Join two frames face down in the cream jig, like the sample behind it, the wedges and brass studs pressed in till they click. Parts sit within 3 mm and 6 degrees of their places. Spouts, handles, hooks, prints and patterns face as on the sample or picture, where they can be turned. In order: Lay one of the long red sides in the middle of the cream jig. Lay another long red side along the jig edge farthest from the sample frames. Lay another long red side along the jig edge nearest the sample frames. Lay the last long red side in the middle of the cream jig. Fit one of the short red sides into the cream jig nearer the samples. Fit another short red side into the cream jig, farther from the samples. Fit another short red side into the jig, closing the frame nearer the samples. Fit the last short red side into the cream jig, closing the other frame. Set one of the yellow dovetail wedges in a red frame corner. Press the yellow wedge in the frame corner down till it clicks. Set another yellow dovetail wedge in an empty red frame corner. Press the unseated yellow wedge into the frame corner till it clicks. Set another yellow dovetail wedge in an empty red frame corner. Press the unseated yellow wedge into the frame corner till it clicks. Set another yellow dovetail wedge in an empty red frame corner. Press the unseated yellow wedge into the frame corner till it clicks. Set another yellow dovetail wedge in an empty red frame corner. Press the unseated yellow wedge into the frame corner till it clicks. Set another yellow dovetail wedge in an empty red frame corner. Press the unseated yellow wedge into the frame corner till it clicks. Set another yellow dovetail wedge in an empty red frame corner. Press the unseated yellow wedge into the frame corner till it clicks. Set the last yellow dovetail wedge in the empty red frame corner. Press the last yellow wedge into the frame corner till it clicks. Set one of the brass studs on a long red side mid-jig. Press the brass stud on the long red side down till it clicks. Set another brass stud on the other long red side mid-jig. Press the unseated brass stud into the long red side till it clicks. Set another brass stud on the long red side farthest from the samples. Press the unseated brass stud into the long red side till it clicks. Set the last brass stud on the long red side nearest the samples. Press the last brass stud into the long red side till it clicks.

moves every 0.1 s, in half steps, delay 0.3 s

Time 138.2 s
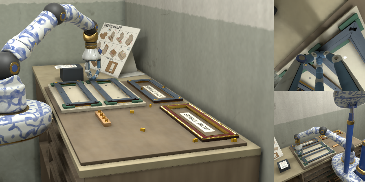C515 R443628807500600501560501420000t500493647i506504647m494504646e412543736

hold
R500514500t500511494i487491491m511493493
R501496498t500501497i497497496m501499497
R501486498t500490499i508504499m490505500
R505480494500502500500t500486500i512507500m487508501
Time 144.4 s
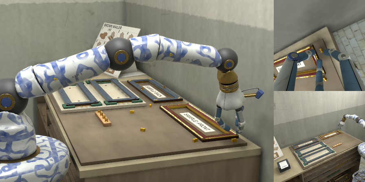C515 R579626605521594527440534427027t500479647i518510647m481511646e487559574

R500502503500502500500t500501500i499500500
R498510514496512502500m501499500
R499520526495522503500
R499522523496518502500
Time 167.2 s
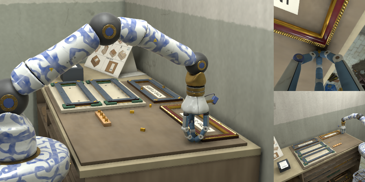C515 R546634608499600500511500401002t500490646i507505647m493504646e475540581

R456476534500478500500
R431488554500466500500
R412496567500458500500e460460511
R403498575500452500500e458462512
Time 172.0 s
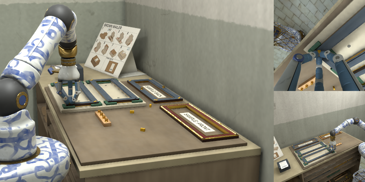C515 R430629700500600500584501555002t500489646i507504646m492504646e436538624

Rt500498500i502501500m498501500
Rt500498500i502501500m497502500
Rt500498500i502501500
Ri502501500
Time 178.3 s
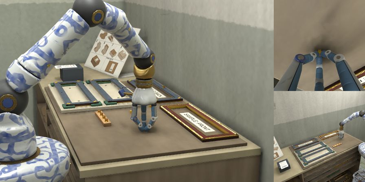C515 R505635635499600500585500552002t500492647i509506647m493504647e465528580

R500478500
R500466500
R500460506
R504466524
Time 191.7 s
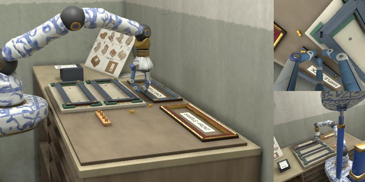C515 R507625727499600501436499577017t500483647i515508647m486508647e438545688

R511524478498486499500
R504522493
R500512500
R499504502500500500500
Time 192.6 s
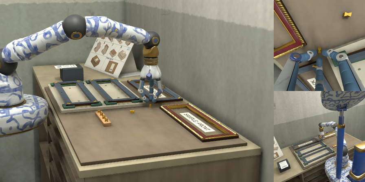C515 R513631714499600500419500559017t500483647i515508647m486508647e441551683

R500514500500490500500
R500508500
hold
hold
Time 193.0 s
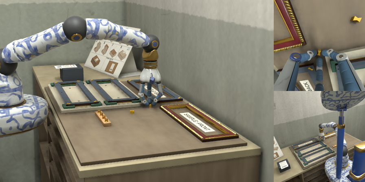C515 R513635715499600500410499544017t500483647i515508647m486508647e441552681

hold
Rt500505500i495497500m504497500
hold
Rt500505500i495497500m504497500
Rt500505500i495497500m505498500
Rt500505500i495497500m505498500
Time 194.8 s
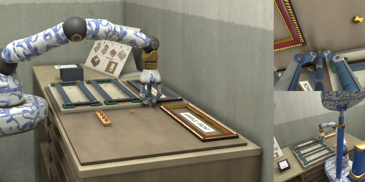C515 R513634715500600500410500544002t500490647i508505647m493504646e441552681

R466476519500536500500
R451486527500552500500
R442496532500560503500
R450500526500552503500
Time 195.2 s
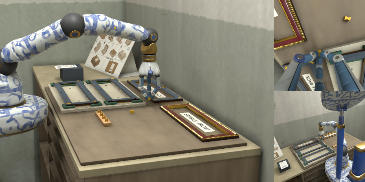C515 R510626716500600500415500553002t500490647i508505647m493504646e437545681

R467502517500536500500
R484504510500520500500
R493506505
hold
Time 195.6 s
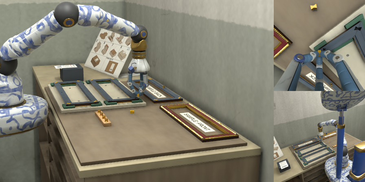C515 R499626722500600500442500581002t500490647i508505647m493504646e432537683

hold
hold
R500504497502498501500
R500508494i491492494m507496496
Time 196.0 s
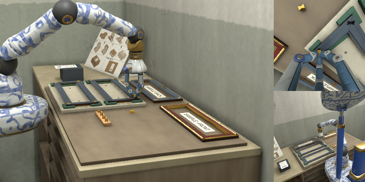C515 R498626723500600500447500585002t500490647i508505647m493504646e432537683

R501508496
R501506498
R499504502
R496502502
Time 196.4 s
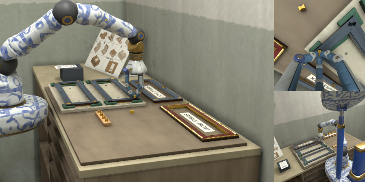C515 R498628722499600500446499584002t500490647i508505647m493504646e432537682

R500502503
R504502501
R503502500
R498502499
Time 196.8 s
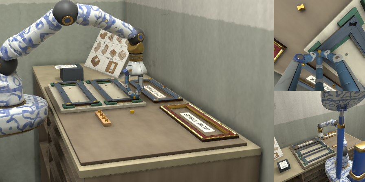C515 R497628723499600500446499584002t500490647i508505647m493504646e433538683

hold
hold
R500502500
hold
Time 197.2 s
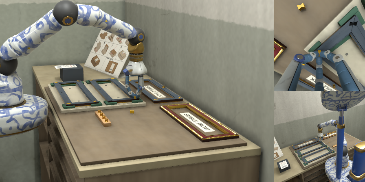C515 R498628723499600500446499584002t500490647i508505647m493504646e433538683

Rt500506497i494494496m505497497
Rt500502499i498498499m502499499
Rt500499500i501500500m499500500
Rt500499500i501501500m499501500
Rt500498500i502501500m498501500
Rt500498500i502501500m498501500
Rt500497500i503501500m498501500
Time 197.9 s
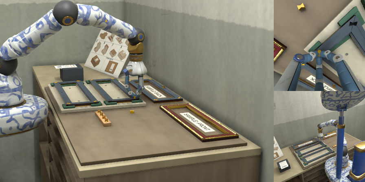C515 R498628723499600500446499584004t500489647i509505647m491504646e433538683

hold
Rt500497500
R500500500i502501501
hold
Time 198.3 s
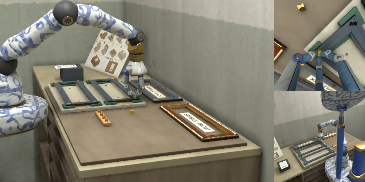C515 R498628723499600500446499584008t500487646i510506646m489506646e433538683

hold
R494494495t500502500i499499500m502499500
R491490489t500505500i496498500m504498500
R492494491
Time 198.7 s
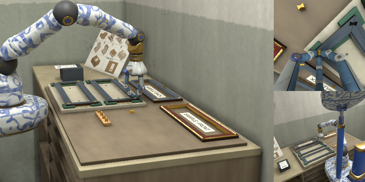C515 R498628723499600500446499584011t500485646i511506647m489506646e433538683

R497502497t500505500i495497500m504498500
R500510500t500505500i495497500m504498500
R500518500t500505500m504498500
R500528497t500502500i497499499m501500500
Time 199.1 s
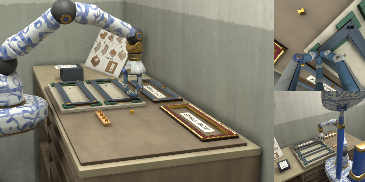C515 R496628721499600501446499584002t500490646i508504647m493504647e431536681

R500536497t500506497i491495495m506497497
R500536497t500510495i487493492m512494494
Rt500512494i484491490m515492492
hold
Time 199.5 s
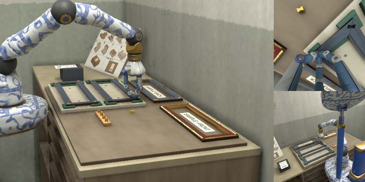C515 R496628721501600501446500584000t500492647i506503647m494503646e432537682

Rt500512494
R500532497m513493492
R500514497t500505496i491495494m507496495
R500496497t500494498i504502498m495503499
R500486497t500486500i513508500m486508501
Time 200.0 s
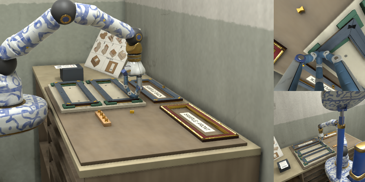C515 R496628721500600501446500584000t500492647i506503647m495503645e432537682

R498480496500504500500t500486501i513508501m486509502
R499486483500520500500e493492489
R499494467500538500500
R498498449500558500500i502501500
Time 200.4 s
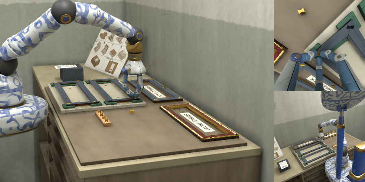C515 R496626721499600500447499585020t500480646i515509646m484509646e430535682

R497500435499576502500
R496500426499586502500
R499500423500588500500
R496500426500584500500
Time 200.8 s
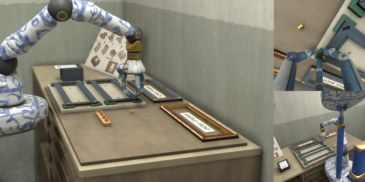C515 R496625710499600500486500599030t500477647i519511647m480512647e427532679

R496502434500576500500
R497512451499558502500
R501522467499538502500
R502526486500518500500
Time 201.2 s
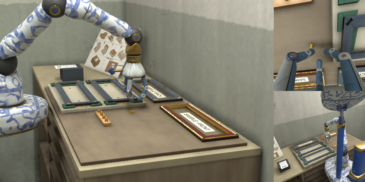C515 R495626695499600501547500588030t500477647i520511647m480512647e423529676

R500522494
R498512499498500499500
hold
hold
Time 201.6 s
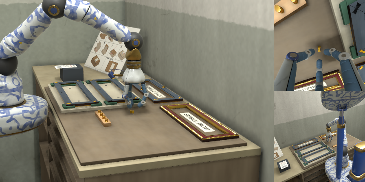C515 R495630690499600501562500578030t500477647i520511647m480512647e424530676

hold
R499512502t500505500i495497500m505497500e505508491
R499522502e508512491
R500522500t500505500i495497500m505497500
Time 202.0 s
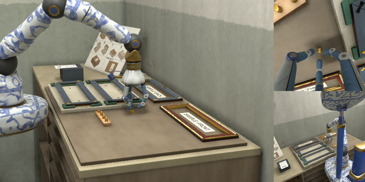C515 R495631690499600500562500578030t500477647i520511647m480512647e424530676

R500514500t500505500i495497500m505497500
R500508500t500505500i495497500m505497500
Rt500505500i495497500m505497500
Rt500505500i495497500m505497500
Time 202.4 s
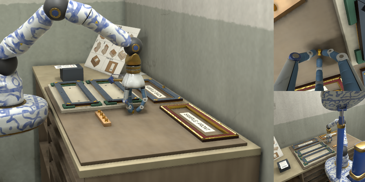C515 R495635690499600500562500578017t500483647i514508647m485509647e426532675

Rt500505500i495497500m505497500
Rt500505500i494497499m506497499
Rt500501499i497498498m504498499
Rt500504497i494496495m505497496
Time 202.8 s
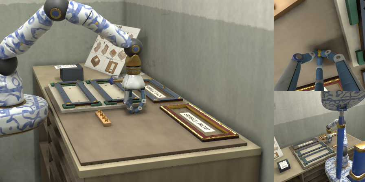C515 R495635690499600500562500578005t500489647i509506648m491505647e426532675

Rt500508495i490493493m509494493
Rt500508496i490494494m508495494
Rm508496496
R500498500i491494495
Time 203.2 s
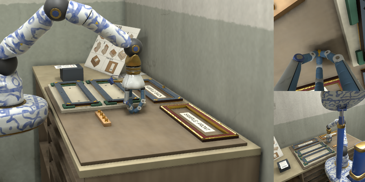C515 R495635690499600500562500578003t500490646i508505647m492504646e426532675

R500488500
R500476500
R499466502
R496460505
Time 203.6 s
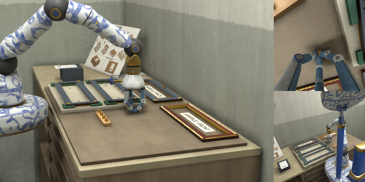C515 R495635690499600500562500578002t500490646i508505647m493504647e426532675

R482464516502506501500
R466476531500514500500
R448488550500522500500
R433496564500528500500
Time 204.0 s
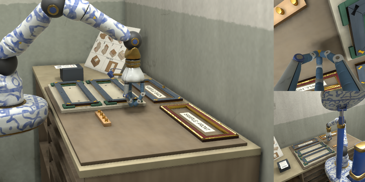C515 R493627692499600500563500577002t500490646i508505647m493504647e422528676

R428498570502532501500
R431498567502530501500
R448500550502522501500
R467504530500514503500
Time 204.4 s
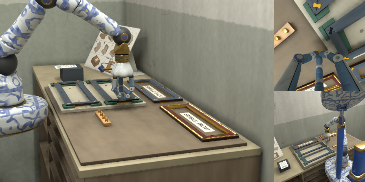C515 R480625705500600500578500563002t500490646i508505647m493504647e414519683

R486506514
R496504505500502500500
R500502500
hold
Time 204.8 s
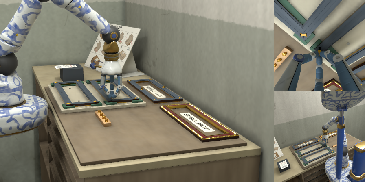C515 R472626712499600500584501554002t500490646i508505647m493504647e410516688

hold
hold
R499504502500496500500
R497508503500494500500
R497508500
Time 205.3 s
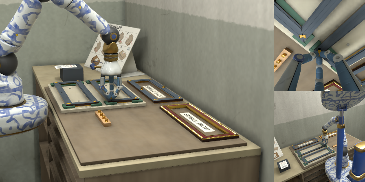C515 R472626712499600500585500553002t500490646i508505647m493504647e410516688

R498506499i492493495
R502504501
R503502503
R503502500
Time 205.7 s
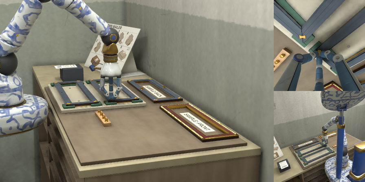C515 R471628713499600500583500555002t500490646i508505647m493504647e411516688

R501502496
R500502497
R499502502
hold
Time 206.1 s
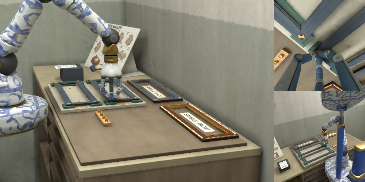C515 R472628713499600500583500555002t500490646i508504647m493504646e412517688

hold
hold
Rt500504499i496497498m504498498
Rt500499500i499500500m501500500
R500500500i501500500m499501500
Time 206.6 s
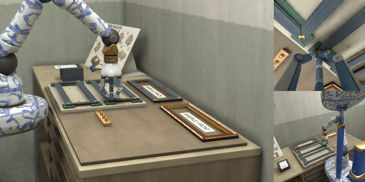C515 R472628713499600500583500555002t500490646i508504647m493504647e412517688

Rt500498500i502501500m499501500
Ri502501500m498501500
Rt500498500i502501500
Ri502501500m498501500
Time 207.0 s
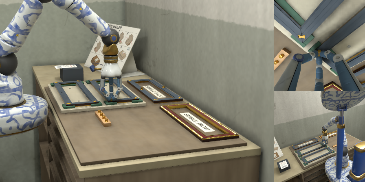C515 R472628713499600500583500555005t500488647i509505647m492505647e411517688

hold
Rt500499499
hold
hold
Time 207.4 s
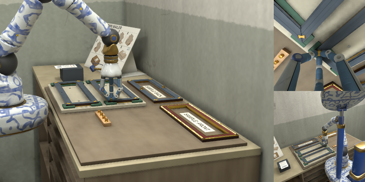C515 R472628713499600500583500555008t500486647i510506647m490505647e411517688

Rt500501500
hold
R497498503t500503501i496498500m504498500
R492492506t500504501
R489492507t500504501i495497500m505497500
Rt500505500i495497500m505497500
R499506502t500506500
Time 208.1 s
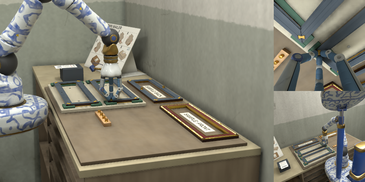C515 R471628714499600500583500555004t500488647i509505647m492505647e411516688

R502514501t500504498i495498497m505498497
R500524500t500506497i493496496m507496496
R500532500t500508496i490495494m509495495
R497536500t500512494i486492492m513493493
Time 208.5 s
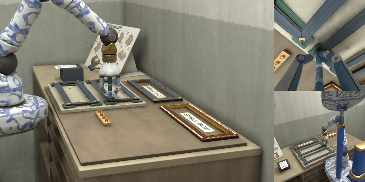C515 R470628714500600500583500555000t500492648i507504648m494503647e411516689

Rt500514493i483491490m516491491
hold
hold
R499514502t500512494i486492491m514493492
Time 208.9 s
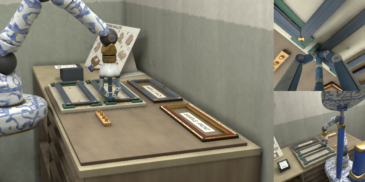C515 R471628714501600500583500555000t500492647i506503647m495502646e411516689

R497496500t500503497i495498496m504498497
R497486500t500494499i505504499m494504500
R497482495t500490500i509506500m490506501
R499488473500496500500m491506501
R498494446500492500500e488496471
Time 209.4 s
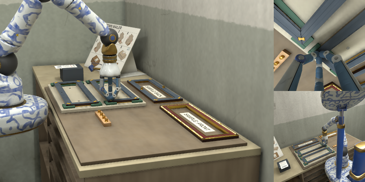C515 R470628714499600500583501555000t500492646i507504647m494503646e410516689

R495498415502490501500
R493500387500486500500
R492500376500484500500
R492498376499484502500
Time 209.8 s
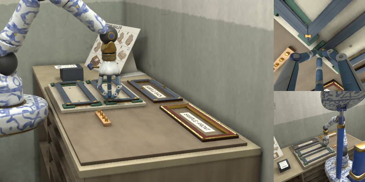C515 R470625706500600500581500559019t500482647i515509647m485509647e407515684

R494500380499486502500
R493502390498486499500
R496504418498490499500
R497508448499494502500
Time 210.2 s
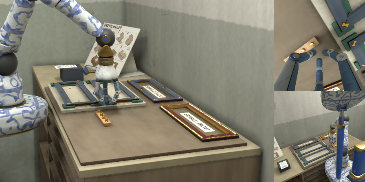C515 R468625679499600501574500568020t500482647i515509647m484509647e402515674

R498514475
R499512492
R500508500498500499500
hold
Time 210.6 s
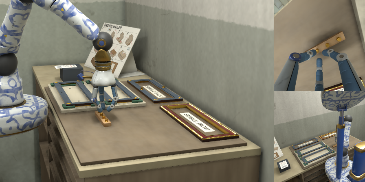C515 R467627663499600501569500572020t500482647i515509647m484509647e402517668

hold
hold
R499510502
R499522502
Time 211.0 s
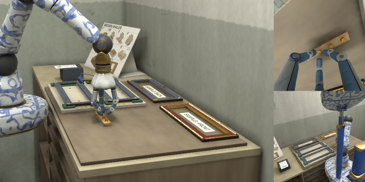C515 R467628663499600500569500572020t500482647i515509647m484509647e402517668

R502522501
R502514501
R500508500
hold
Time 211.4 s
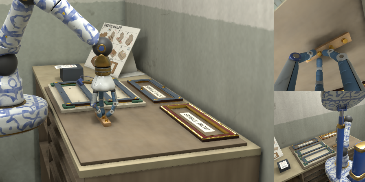C515 R467631663499600500569500572020t500482647i515509647m484509647e404518668

hold
Rt500506500i495497500m505497500
hold
R500502500t500501500i495496500m505497500
Ri494496499m505497499
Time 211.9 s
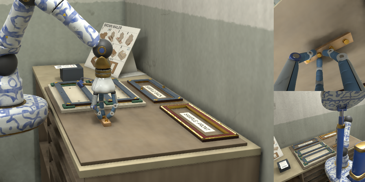C515 R467632663499600500569500572020t500482647i515509647m485509647e404518667

Ri494496499m501499499
Rt500502499i498499499m501499499
Rt500507497i493496496m507496496
Rt500512495i487492492m514492493
